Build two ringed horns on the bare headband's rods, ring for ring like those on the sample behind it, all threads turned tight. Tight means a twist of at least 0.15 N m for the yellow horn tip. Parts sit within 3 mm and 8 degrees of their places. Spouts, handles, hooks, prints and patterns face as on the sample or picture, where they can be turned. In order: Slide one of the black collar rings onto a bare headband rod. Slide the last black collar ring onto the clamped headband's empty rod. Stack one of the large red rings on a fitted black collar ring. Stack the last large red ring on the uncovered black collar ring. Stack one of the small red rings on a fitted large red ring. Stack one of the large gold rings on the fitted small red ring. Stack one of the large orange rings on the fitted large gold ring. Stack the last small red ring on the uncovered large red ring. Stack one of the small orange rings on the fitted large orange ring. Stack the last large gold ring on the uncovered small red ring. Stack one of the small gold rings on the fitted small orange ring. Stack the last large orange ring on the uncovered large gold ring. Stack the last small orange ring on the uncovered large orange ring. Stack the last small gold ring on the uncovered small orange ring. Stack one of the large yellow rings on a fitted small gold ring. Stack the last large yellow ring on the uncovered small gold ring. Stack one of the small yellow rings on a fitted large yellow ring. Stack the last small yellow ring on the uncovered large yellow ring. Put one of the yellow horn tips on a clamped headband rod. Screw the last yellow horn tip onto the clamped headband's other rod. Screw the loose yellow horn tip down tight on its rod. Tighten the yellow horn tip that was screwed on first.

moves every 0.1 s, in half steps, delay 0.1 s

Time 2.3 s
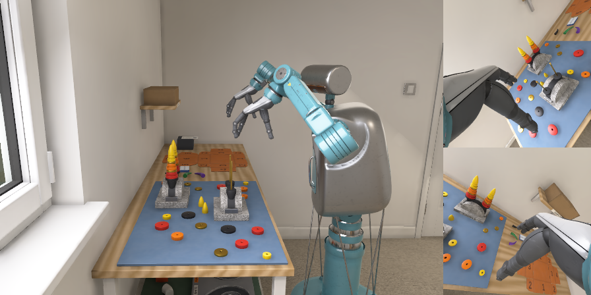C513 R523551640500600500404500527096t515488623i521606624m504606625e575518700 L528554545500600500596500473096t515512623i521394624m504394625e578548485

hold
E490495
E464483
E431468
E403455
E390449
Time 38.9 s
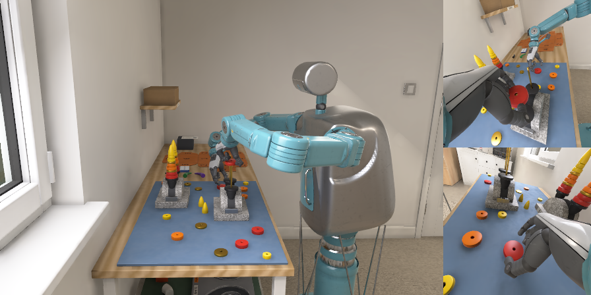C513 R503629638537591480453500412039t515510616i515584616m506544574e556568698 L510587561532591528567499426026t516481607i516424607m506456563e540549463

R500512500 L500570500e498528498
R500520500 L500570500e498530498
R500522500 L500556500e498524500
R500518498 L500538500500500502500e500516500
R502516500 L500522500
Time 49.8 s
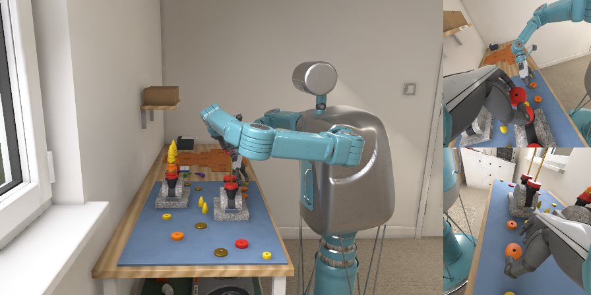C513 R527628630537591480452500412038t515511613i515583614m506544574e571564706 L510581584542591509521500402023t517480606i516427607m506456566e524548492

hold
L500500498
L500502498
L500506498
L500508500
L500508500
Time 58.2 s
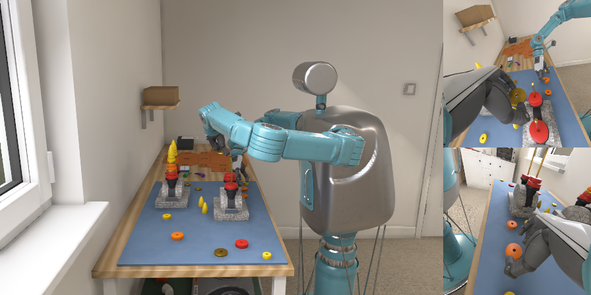C513 R527628630537590480452500412038t515511613i515583614m506544574e571564706 L503577573539591517542500409022t517479606i517427608m506456566e530546479

L537516562500508500500
L520528534
L508524512
L502512504
hold
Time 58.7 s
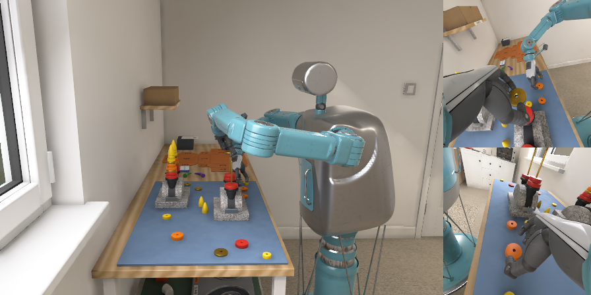C513 R527628630537591480452500412038t515511613i515583614m506544574e571564706 L510581585539591515537500407023t516479607i517427607m506456566e526545488

hold
L500500498
hold
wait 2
R500502500t500502499i500499500 L500502500
R500504500t500504500i500496500m500500499 L500504498
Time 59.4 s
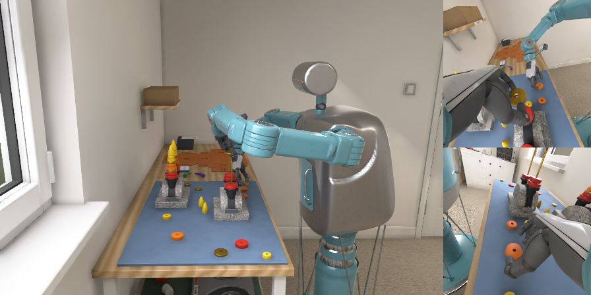C513 R527628630537591480452500412038t515511613i515583614m506544574e571564706 L510581585539591516538500407023t516479607i517427607m506456566e526546488

R500504500t500502497i500498497m500500501 L500506498
R500504500t500501500i500499500m500500501 L500506500
R500504500t500503500i500498500m500500499 L500508500
R500504500t500499501i500501500m500500499 L500508500
R500504500t500502499i500498498 L500510500
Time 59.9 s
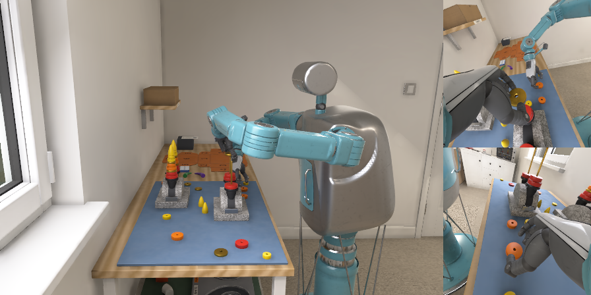C513 R527629630537590480452500412032t515514612i515579614m506544574e571565706 L510583584539591516538500407023t516479607i517427607m506456566e526546488

R500504500t501504499i501496498m500500497 L500514500
R500504500t501506499i501494499 L500524500
R500506500t501499498i500502498m500500501 L500534500
R500514500t500498500i499503500 L500548500
R500522500t500500499i500500499m501500500 L500560500e498524498
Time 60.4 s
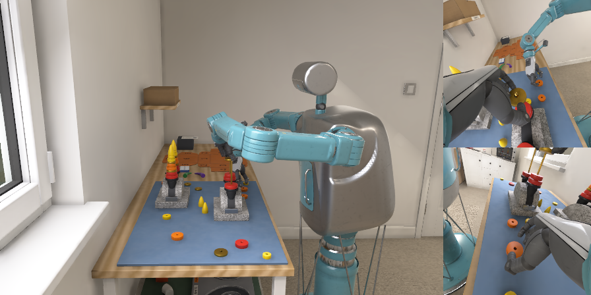C513 R527631630537590480452500412028t516517610i516577611m506544572e571565706 L510589584539591516538500407023t516479607i517427607m506456566e526549487

R500522500t499497500i499502500m500500501 L500556500
R500520500t500499500i500499499 L500542500
R500516500t500502500i500498499m500500498 L500528500
R500514500t500499499i500501499m500500501 L500518500
R500510500 L500512500
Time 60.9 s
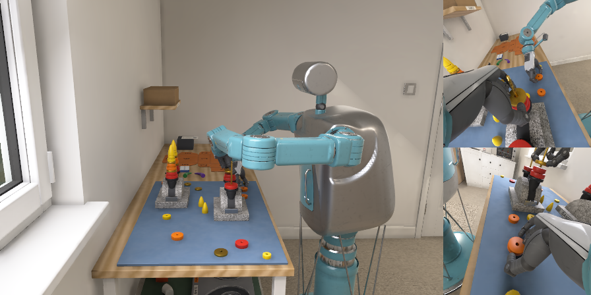C513 R527636630537590480452500412029t515516610i516577610m506544572e569567705 L510600584539591516537500407023t516479607i517427607m506456566e525555487

R500508500 L500508500
Rt500499499
L500502500
Rt499499500
Ri500501500
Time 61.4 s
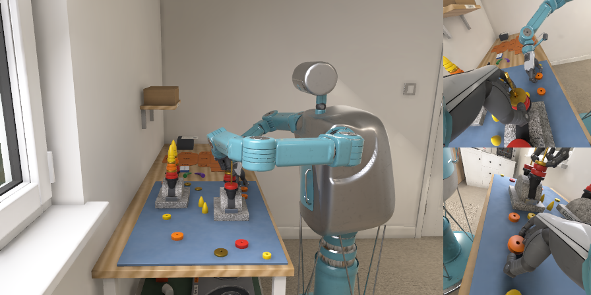C513 R527637630537591480452500412032t516515609i515579610m506543574e569567705 L510602584539591516538500407023t516479607i517427607m506456566e525556487

Rt499499500
R500502500500498500500t501504498i501496498 Lt500499500i500501500
R500504500 Lt500500501i500501500
R502504500500498500500t501504498 L500500500500498500500t500501500i500499500
R502506500t500504499i500495499 Lt500502500i500498500
Rt500504500i500495500 L492498496500500500500t498503500i500497500
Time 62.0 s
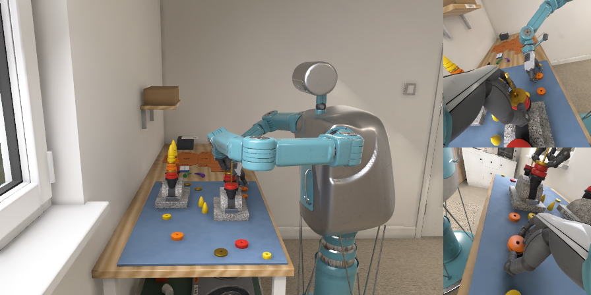C513 R527637630537591480453500412026t517519606i516575608m506543573e569567705 L510602584539591516538500408024t516480607i516426608m506456566e525556487

Rt500502500i501495500 L478490490500502500500t499503500i500497500
Rt500498500i501495500 L460486472t499506503i499494503m500501503
Rt500500499i500499499m500500501 L447486447500500500500m500501505
R502496500t500503499i500498499m500500499 L447496423500496500500m500500506e516506460
R502480500t500506499i500496498m500500497 L461512408500494500500t500501501e527510444
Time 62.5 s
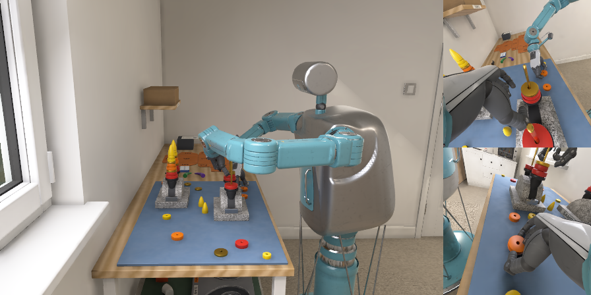C513 R527637630537591480453500411023t516519606i517571607m506543573e569567705 L501599576539591516538500408033t515487609i516420610m506457570e526557485

R498454492 L479522400500494500500m500500503e535514434
R492426478500502500500i501495499m500500497 L493526398500494500500e541516432
R486414462500504500500t500502500i500497500m500500497 L503532398500494500500e547516431
R481412450500508500500m500500497 L513532398500494500500
R479412442500508498500t500503499i500496499m500500497e462476486 L523532400498494500500
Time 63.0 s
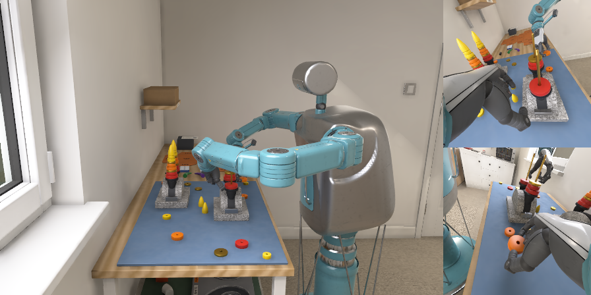C513 R526622625537591480452500412022t516521607i517571608m506543569e569564705 L498605551538591519543500410034t515487610i516419611m506457574e535560468

R479412438500508498500t500502499m500501498e454470481 L531532402498494500500
R479414438500508500500e452468477 L537534406500494498500
R477416438498508500500e452470473 L543534409500494498500
R477414438498508500500e450466469 L545532411500494500500
R479414440500508500500e448462463 L545534409498494500500
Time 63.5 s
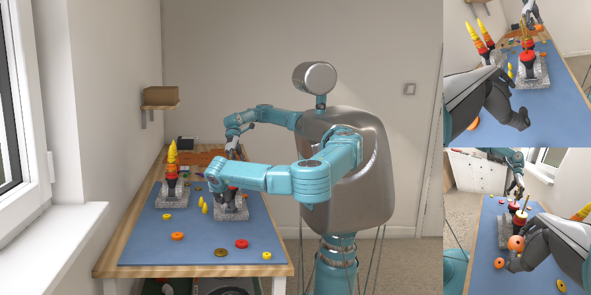C513 R520599609536591477445500416022t516521607i517571608m506544566e558556700 L507614526537591521549500413034t515487610i516419611m506457574e553564452

R477416438500508500500m500500501e450460461 L543538413498494498500
R477414438498508500500e453454455 L539540418500494500500
R475430432498508500500e453454451 L531544438500496500500
R471454422500508500500 L518544464
R473488430 L506536486
